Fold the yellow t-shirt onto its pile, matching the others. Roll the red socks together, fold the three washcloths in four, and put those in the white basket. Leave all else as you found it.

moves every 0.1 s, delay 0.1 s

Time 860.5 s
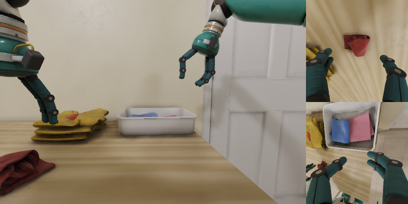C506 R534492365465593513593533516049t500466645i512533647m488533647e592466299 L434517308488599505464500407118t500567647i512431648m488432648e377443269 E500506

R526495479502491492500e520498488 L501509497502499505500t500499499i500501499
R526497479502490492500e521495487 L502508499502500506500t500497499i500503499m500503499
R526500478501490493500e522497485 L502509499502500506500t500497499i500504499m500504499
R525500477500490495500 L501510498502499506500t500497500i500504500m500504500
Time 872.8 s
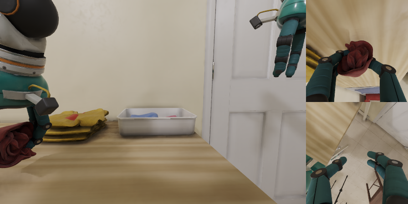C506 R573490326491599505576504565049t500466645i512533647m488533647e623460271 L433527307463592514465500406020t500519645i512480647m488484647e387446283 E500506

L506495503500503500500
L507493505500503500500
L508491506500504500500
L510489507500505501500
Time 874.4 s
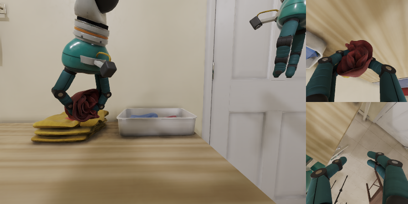C506 R573490326491599505576504565049t500466645i512533647m488533647e623460271 L459511326470591528433500426020t500519645i512480647m488484647e405439293 E500506

L520496517501508501500
L521497517501509500500
L520497517500509500500
L520497517501509500500
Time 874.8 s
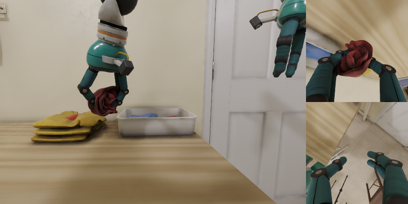C506 R573490326491599505576504565049t500466645i512533647m488533647e623460271 L468509334473590533424500435020t500519645i512480647m488484647e413438296 E500506

L521497518501508500500
L520498518501508500500
L520498518501509500500
L520498518501509501500e516500504
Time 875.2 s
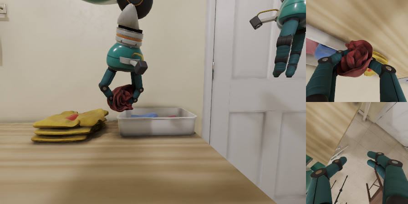C506 R573490326491599505576504565049t500466645i512533647m488533647e623460271 L477508342477590537416500446020t500519645i512480647m488484647e420440299 E500506

L520498519501509501500e518500504
L520498519501509500500
L519499519501508500500
L519499519501508500500
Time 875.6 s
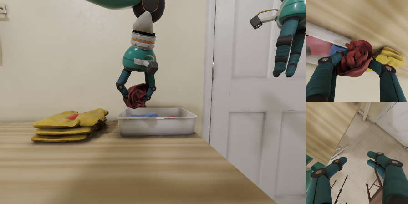C506 R573489326491599505576504565049t500466645i512533647m488533647e623460271 L486507350481590540410500457020t500519645i512480647m488484647e427441301 E500506

L520500520501509500500
L520500520502509500500
L520500521502508500500
L520501522502507500500
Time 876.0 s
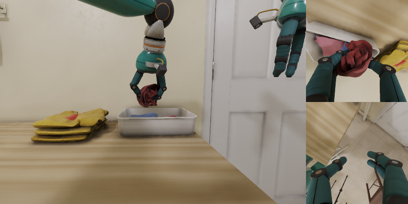C506 R573489326491599505576504565049t500466645i512533647m488533647e623460271 L495507359486589544405500469020t500519645i512480647m488484647e435444303 E500506

L520502523502507500500
L521502524503508500500
L521502524503508500500e524509502
L520502523502508500500e524507500
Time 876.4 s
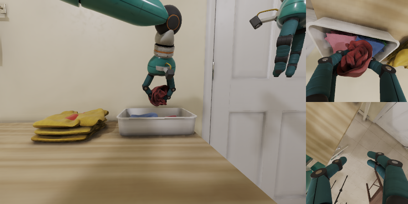C506 R573489326491599505576504565049t500466645i512533647m488533647e623460271 L505508370491588547402500480020t500519645i512480647m488484647e444448305 E500506

L519503523502508500500
L517504522502508500500
L515504521503508500500
L512505518503507500500
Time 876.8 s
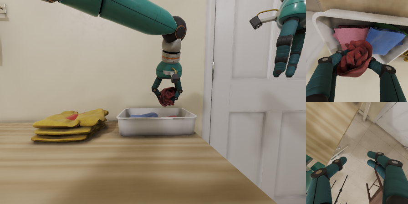C506 R573490326491599505576504565049t500466645i512533647m488533647e623460271 L514510381497586551400500494020t500519645i512480647m488484647e457454304 E500506

L510506515502506500500
L507509513502505500500
L505514510501503500500
L504517508501502500500
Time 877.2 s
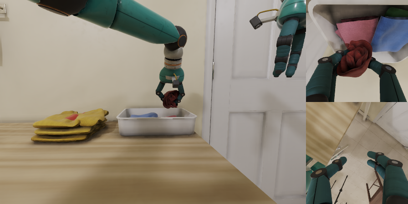C506 R573490326491599505576504565049t500466645i512533647m488533647e623460271 L517513386501585552400500501020t500519645i512480647m488484647e462459304 E500506

L503519507
L502518505501501500500
L501515503
L500511503500501500500
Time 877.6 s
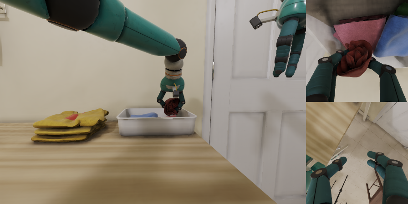C506 R573490326491599505576504565049t500466645i512533647m488533647e623460271 L518522389502585553400500503020t500519645i512480647m488484647e466466303 E500506

L501507502
L501504500
hold
hold
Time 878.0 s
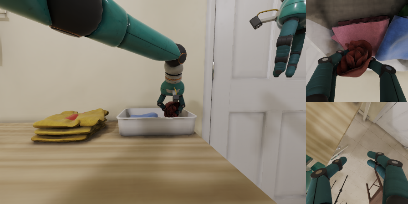C506 R573490326491599505576504565049t500466645i512533647m488533647e623460271 L519524389502585553400500503020t500519645i512480647m488484647e467467303 E500506

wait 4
L501502500
L502504500
L502506500
L501506501
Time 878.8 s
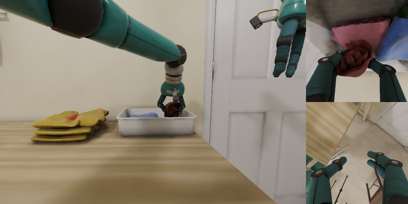C506 R573490326491599505576504565049t500466645i512533647m488533647e623460271 L519525389502585553400500503020t500519645i512480647m488484647e468468303 E500506

L500505500
L500505500
L500505500
L500505500
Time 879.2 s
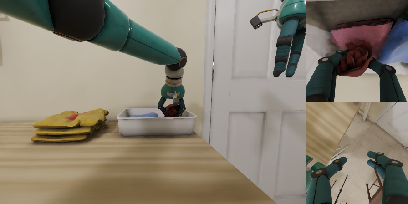C506 R573490326491599505576504565049t500466645i512533647m488533647e623460271 L519527389502585553400500503020t500519645i512480647m488484647e469470303 E500506

L500505500
L500505500
L500504500
L500504500
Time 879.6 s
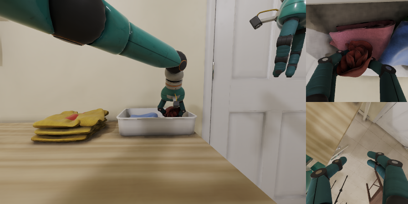C506 R573490326491599505576504565049t500466645i512533647m488533647e623460271 L519529389502585553400500503020t500519645i512480647m488484647e469471303 E500506

L500503500
hold
hold
L500501500
Lt500501500i500500499m500499500
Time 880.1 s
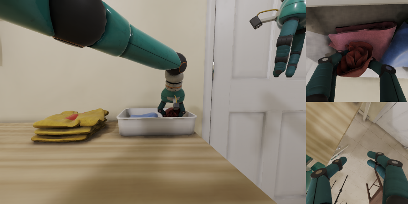C506 R573490326491599505576504565049t500466645i512533647m488533647e623460271 L519530389502585553400500503020t500519645i512480647m488484647e469472303 E500506

L500501500t500504500i500497500m500495500
Lt500506500i500495500m500492500
Lt500506500
hold
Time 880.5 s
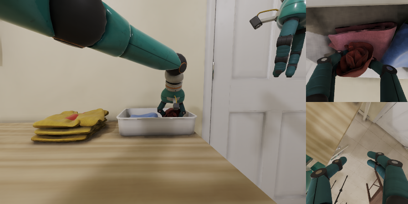C506 R573490326491599505576504565049t500466645i512533647m488533647e623460271 L519531389502585553400500503026t500522645i512478646m488480647e469472303 E500506

Lt500501500
Lt500502500i500497500m500497500
Lt500502500
Li500498500
hold
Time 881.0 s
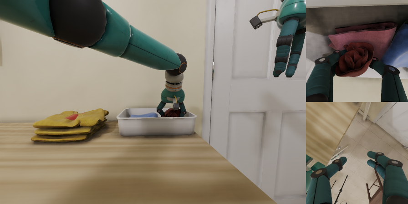C506 R573490326491599505576504565049t500466645i512533647m488533647e623460271 L519531389502585553400500503036t500527645i512474647m488474647e469472303 E500506

Lt500503500i500498500m500497500
hold
Lt500502500i500498500
hold
Lt500502500i500497500m500497500
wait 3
Lt500503500i500497500m500498500
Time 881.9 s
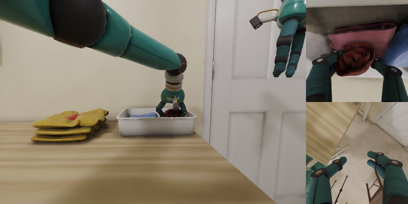C506 R573490326491599505576504565049t500466645i512533647m488533647e623460271 L519531389502585553400500503047t500532645i512469647m488468647e469472303 E500506

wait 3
Lt500503500i500497500m500497500
hold
Lt500502500i500498500
hold
Lt500503500i500497500m500497500
hold
hold
